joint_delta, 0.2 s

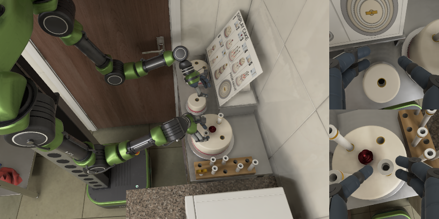R joints -10 2 109 31 -66 93, 607 -98 172, 61 -7 -79, -13 -99 -2, 35, tips 0 -26 145, 12 26 147, -12 25 146. L joints 3 13 95 49 -86 64, 654 137 169, 60 -16 -78, -26 -96 0, 43, tips 0 31 145, 12 -29 147, -12 -30 147. Torso joints 755. Base. Camera 462 -544 1164, -3 51 -86, 99 -7 -8

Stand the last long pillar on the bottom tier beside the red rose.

R529538496510463497501t500500500i500501500m500500500 L500501499500500500501t500499500i500500500m500500500 B500500500
